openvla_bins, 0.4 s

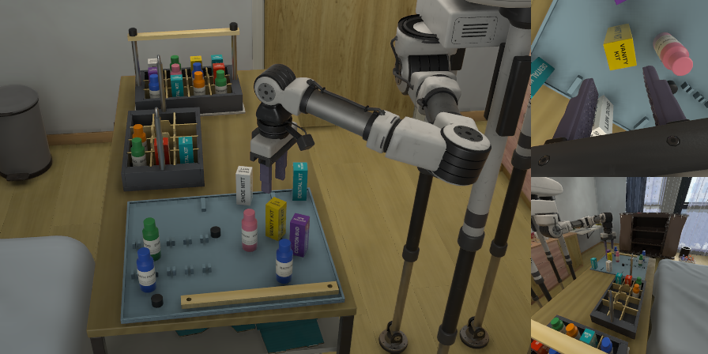R 17 7 1392, -1 81 58, -52 49 -70, 46. Base. Camera 959, 0 -82 -58

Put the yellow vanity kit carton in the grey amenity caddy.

133 145 135 128 130 129 106 128 128 128
